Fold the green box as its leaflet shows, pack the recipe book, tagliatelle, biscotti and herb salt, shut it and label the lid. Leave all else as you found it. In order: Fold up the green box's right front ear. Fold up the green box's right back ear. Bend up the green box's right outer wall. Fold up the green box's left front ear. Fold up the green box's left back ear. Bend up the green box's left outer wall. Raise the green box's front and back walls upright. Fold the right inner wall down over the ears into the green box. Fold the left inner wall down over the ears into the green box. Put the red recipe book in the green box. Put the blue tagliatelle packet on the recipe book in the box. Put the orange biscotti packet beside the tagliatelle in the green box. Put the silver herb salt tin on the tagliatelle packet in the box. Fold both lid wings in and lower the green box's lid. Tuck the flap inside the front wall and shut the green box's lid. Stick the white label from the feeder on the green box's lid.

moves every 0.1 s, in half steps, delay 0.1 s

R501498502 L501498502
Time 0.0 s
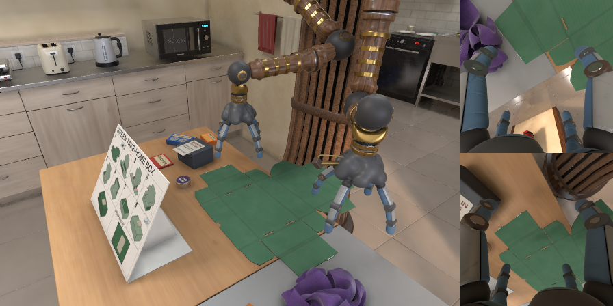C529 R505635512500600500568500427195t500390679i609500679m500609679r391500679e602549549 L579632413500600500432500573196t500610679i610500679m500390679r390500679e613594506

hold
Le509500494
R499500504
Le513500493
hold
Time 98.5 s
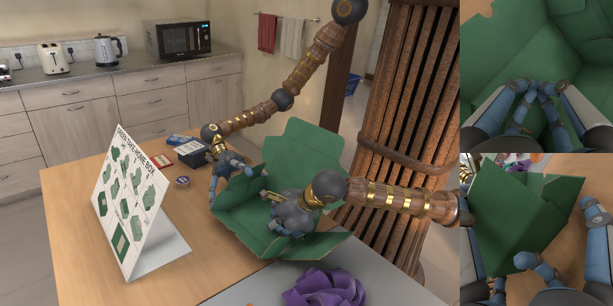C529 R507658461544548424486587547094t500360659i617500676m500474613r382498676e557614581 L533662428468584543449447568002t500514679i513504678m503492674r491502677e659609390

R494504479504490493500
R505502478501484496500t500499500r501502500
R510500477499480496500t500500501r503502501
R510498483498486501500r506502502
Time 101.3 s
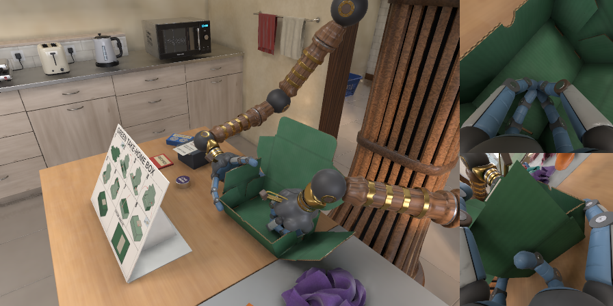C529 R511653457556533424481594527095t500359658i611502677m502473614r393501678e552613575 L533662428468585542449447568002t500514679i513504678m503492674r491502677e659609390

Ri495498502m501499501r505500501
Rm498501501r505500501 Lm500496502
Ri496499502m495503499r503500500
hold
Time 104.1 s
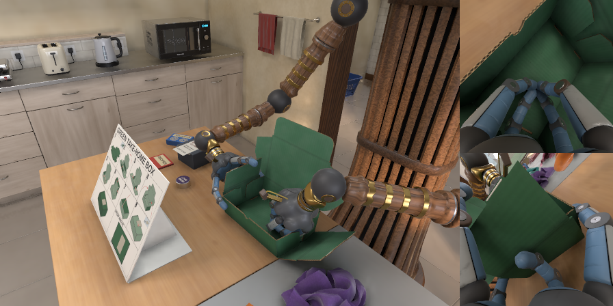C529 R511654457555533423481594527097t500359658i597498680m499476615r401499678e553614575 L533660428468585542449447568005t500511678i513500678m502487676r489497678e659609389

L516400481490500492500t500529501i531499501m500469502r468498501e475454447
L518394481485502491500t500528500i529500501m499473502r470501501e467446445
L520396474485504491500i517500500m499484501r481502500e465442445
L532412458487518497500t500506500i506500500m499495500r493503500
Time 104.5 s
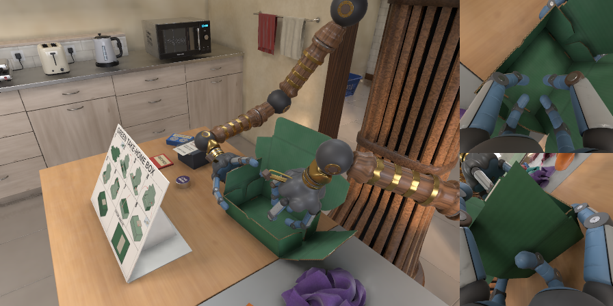C529 R511653457556533424480594527097t500359658i596498680m500476616r400499678e553614575 L536641424472589536446455571056t500537679i538499679m502462678r465495679e656601381

L548434438487532507500t500501500m499500500
L560458422490544517500t500498500i498501500m499501500r501502500e563468458
L568476412494552522500m499502500e584474465
Re490494501 L569486409495556526500e589478476
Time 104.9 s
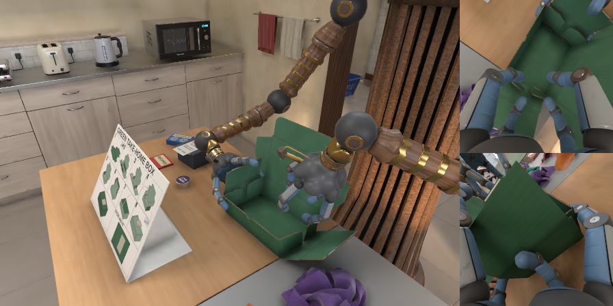C529 R511654457556533424480594527097t500359658i596498681m500476615r400499678e553614575 L545626411474591532465460585066t500543679i544499679m501457678r458498679e662592370

L566488412495554526500t500499500i498500500r501501500e585480484
L559488424494546522500m500501500r501501500e570482490
L546490440494536518500t500499500e550486493
L524496467497520511500e524492496
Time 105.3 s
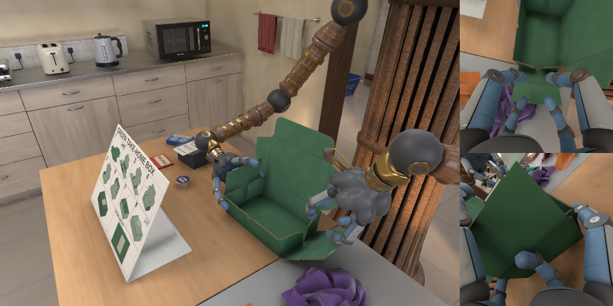C529 R511653457556533424480594527097t500359658i596498681m500476616r400499678e553613575 L560623393470588538509463592063t500541679i541500679m501458678r459499679e682588367

Lm500501500
L501500502i499500500m499501501r501501500
hold
hold
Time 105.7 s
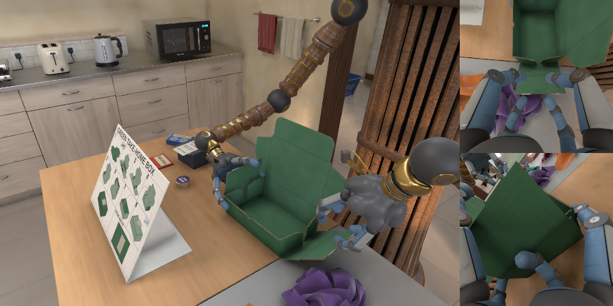C529 R511654457556533424480594527097t500359658i596498681m500476615r400499678e553613575 L563623388469586540519465592062t500540679i541500679m501459679r459499679e685587367

Lm500501500
L503498503
hold
hold
hold
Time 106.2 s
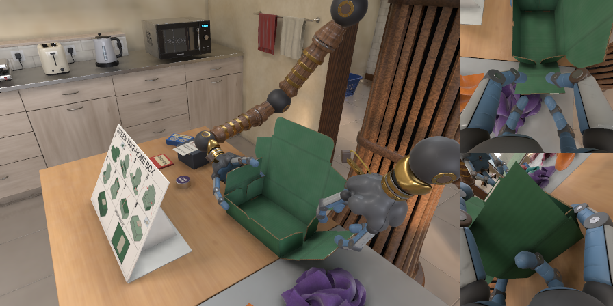C529 R511654457556533424480594527097t500359658i596498681m500476615r400499678e553613575 L563623388470587540519465592061t500540679i540500679m500460679r460500679e686587367

Lt500514500i509500499m500507501r493500500
Lm500511498
Lt500512500i509500500m500516494
Li509500500m500516493
Lm500515493
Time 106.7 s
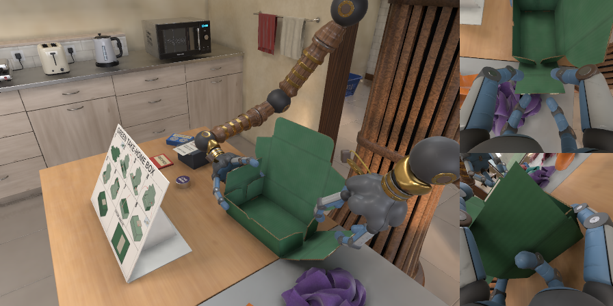C529 R511654457556533424480594527097t500359658i596498681m500476615r400499678e553613575 L563623388470587540519465592062t500554679i549500678m500473676r454500679e685587367

Li505500500m500514492
Lm500514491
Lm500514491
Lm500513490
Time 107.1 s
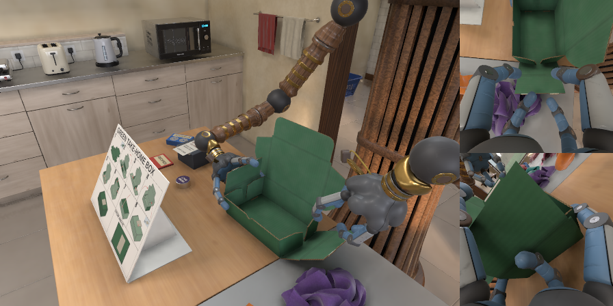C529 R511654457556533424480594527097t500359658i596498681m500476615r400499678e553613575 L563623388470587540519465592046t500555679i554500679m500490667r453500679e685587367

Lm500512490
Lm500512489
Lm500511489
Lm500507498r507500501
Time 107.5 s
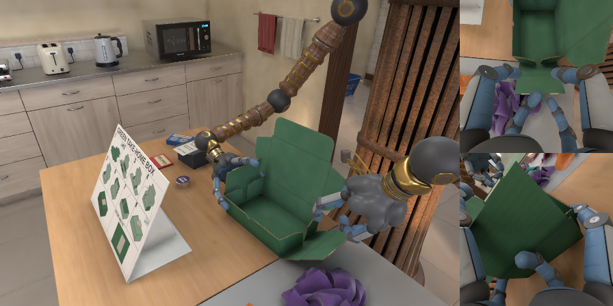C529 R511654457556533424480594527097t500359658i596498681m500476615r400499678e553613575 L563623388470587540519465592031t500555679i554500679m500504655r453500679e685587367

Lm500510488
Lm500510487r507500501
Lm500510487r507500501
Lm500508487r507500501
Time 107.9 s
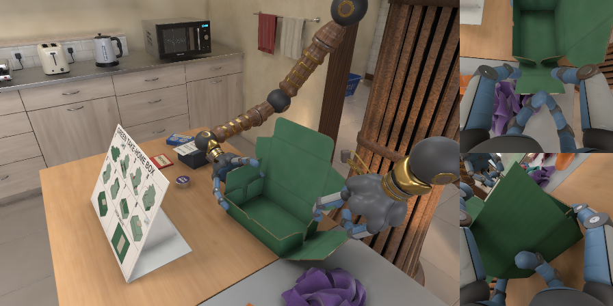C529 R511654457556533424480594527097t500359658i596498681m500476615r400499678e553613575 L563623388470587540519465592019t500555679i554500679m500516642r460500680e685587367

Lm500508487r507500501
Lm500507486r509500499
Lm500505488r510500498
Lm500503490r511500497
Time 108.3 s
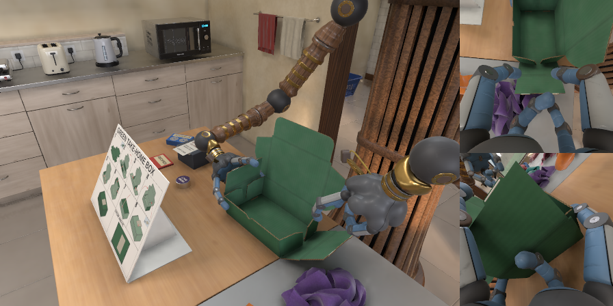C529 R511654457556533424480594527097t500359658i596498681m500476615r400499678e553613575 L563623388470587540519465592010t500555679i554500679m500525627r469500681e685587367

Lm500501492r511500497
Lm500500494r511500497
Lm500499494r511500497
Lr511500496
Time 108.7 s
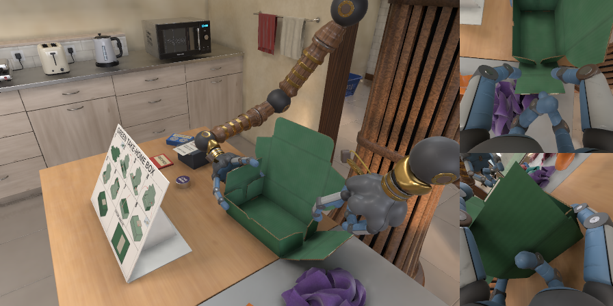C529 R511654457556533424480594527097t500359658i596498681m500476615r400499678e553613575 L563623388470587540519465592009t500555679i554500679m500526617r481500677e685587367

L506502500r511500495
L526524489508500506500m500500499r511500495
L549546475516498512500r511500495
L565560464521498517500r510500495
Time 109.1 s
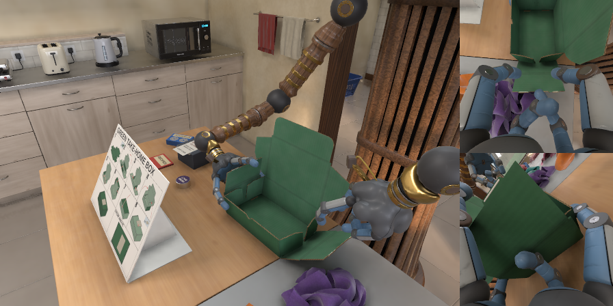C529 R511654457556533424480594527097t500359658i595497681m500476615r400499678e553613575 L567627387467584543520461590009t500555679i554500679m500526614r494500672e689589369

L566566462523498517500r509500495
L554572471520498513500e544534555
L535576484513500509500
L508566506508500506500
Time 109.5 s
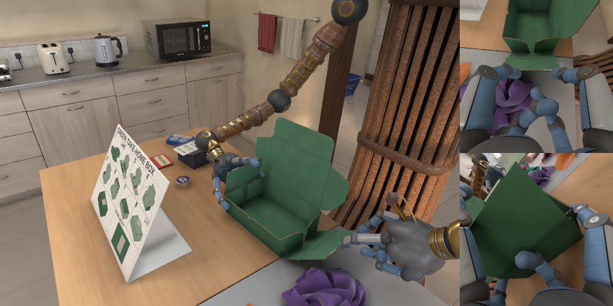C529 R511654457556533424480594527097t500359658i595498681m500476616r401499678e553613575 L580644380456571555525450583009t500555679i554500679m500526614r504500667e704601387

L484548527507500504500
L470522543507500504500
L464500551507500504500
L461486556503500503500
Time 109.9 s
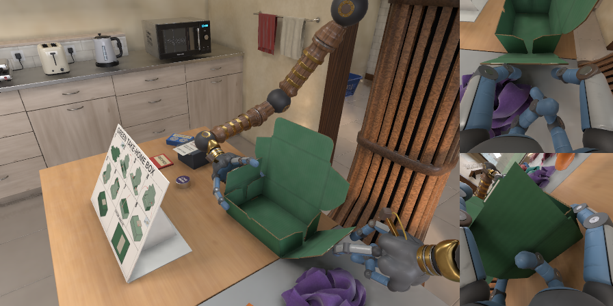C529 R511654457556533424480594527097t500359658i595498681m500476615r401499678e553613575 L574650388453565560527446580009t500555679i554500679m500526614r505500667e700607393

L459482556e478508504
L457482555e475506498
L454482554e468508498
L451482550e462508496
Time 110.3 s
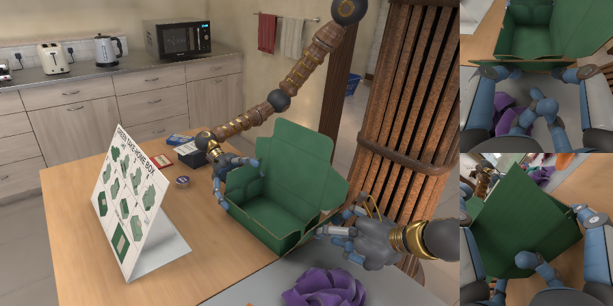C529 R511654457556533424480594527097t500359658i595498681m500476615r401499678e553613575 L565647398453565560527446580009t500555679i554500679m500526614r505500667e696608393

L448488545e459504494
L450500536t500499500
L454510529t500498499
L465522526t500497499
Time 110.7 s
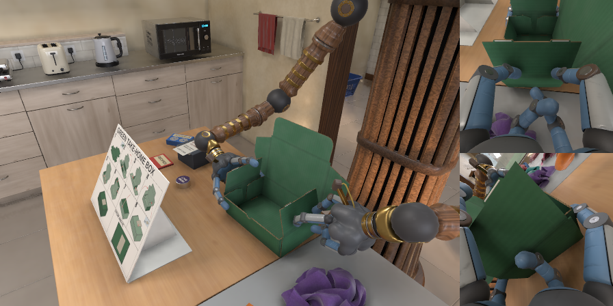C529 R511654457555533424480594527097t500359658i595498681m500476615r401499678e553613575 L552646407453565560527446579008t500554678i553500678m500526614r505500667e686610392

L477528523t500497499i502500501
L490524515i505498503
L496512509i505495503
Lt500500501i504493503
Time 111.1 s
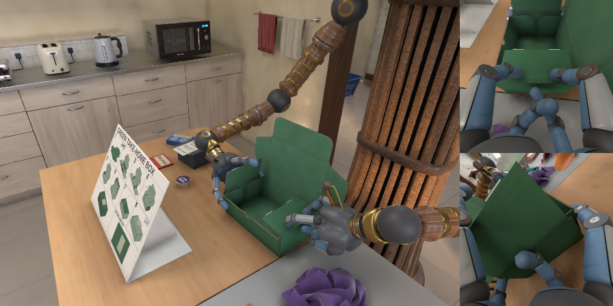C529 R511654457555533424480594527097t500359658i596498681m500476615r401499678e553613575 L549650410452564560527446579006t500552677i556501679m500526614r505500667e684611394

Lt500502502i501493501
Lt500504502i497494499
Lt500505502i494496498
Lt500504501i494497498
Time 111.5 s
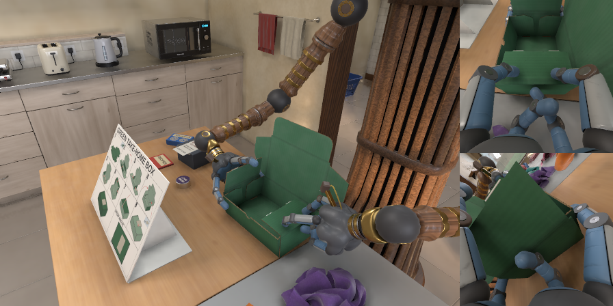C529 R511654457555533424480594527097t500359658i595498681m500476615r401499678e553613575 L549650410452564560528446579009t500554679i559499681m500526614r505500667e683611394

hold
Lt500498498i495502498
Lt500498499i491503497r501500500
Lt500497499i489503497
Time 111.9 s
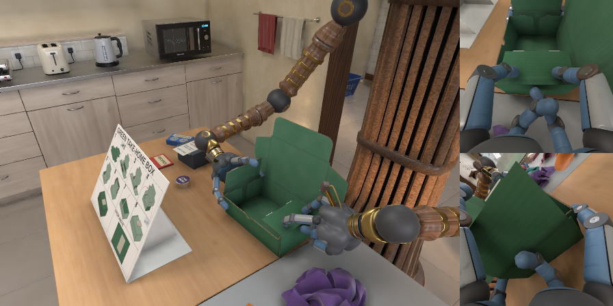C529 R511654457555533424480594527097t500359658i595498681m500476615r401499678e553613575 L549650410452564560527446580011t500556679i559500679m500526614r505500666e683612394

L503502503490500486500t500495499i486501497
L502504506478502473500t500493498i487498498
L500506508472504466500t500492498i488495499
L499510511471504462500e430448430
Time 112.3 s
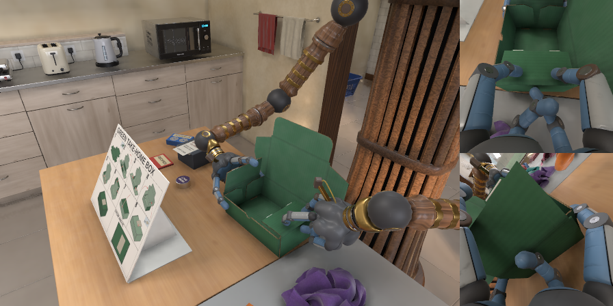C529 R511653457555533424480594527097t500359658i595498681m500476615r401500678e553613575 L549649410460575554522451584008t500553678i555506678m500526614r505499667e681608389

L499514511469504461500
L497518511468506459500t500505502i499488502r499503501
Ri508503497m500497497 L497514513470506458500t500510503i503488502r497506502
Ri511504496m501496495r508501501 L499512513471506460500t500514503i507488502r497510502
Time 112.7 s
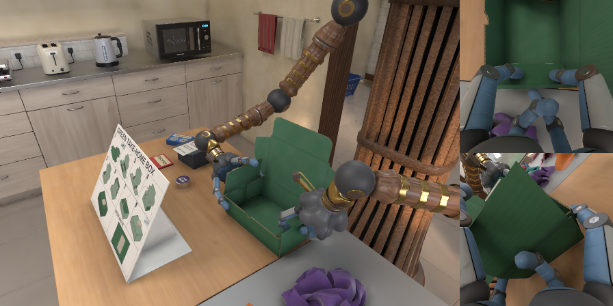C529 R511654457556533424480594527097t500359658i595498681m500475615r402500678e553613575 L549651411489593534512467594009t500554679i554501679m500526614r505496666e660595374

Ri511506496m501495493 L501510512471508462500t500504501i506488501r497510503
Ri506503498r506500501 L501508510472508464500t500497499i502492499r499511501e389450488
Ri499499500m500499498r505500500 L500506508470506466500i496496499r502510499e394452497
Ri496497501m500502503r505500500 L500506508470506473500e401450501
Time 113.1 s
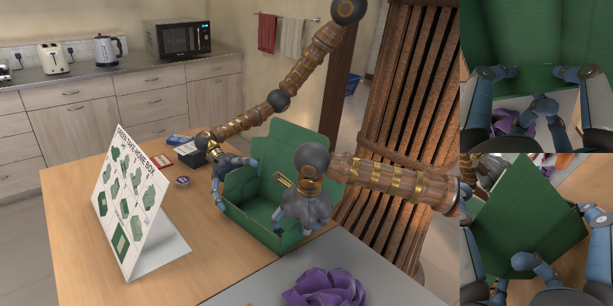C529 R511654457556533424480594527092t500359658i605503677m501471608r409501679e553613575 L549652412515598514511484598012t500557679i561495680m500526614r501502669e638585370

Ri492495503m499505508r505500500 L500506506479504483500e430460502
Ri488494504m498505508r506500501 L502506501490502492500t500497499i492506499r506496496
Ri487492504m498505508 L504506501497500497500t500495499i488510498r510494493
Ri485492504m498505507r507500501 Lt500492498i484511497r513492490
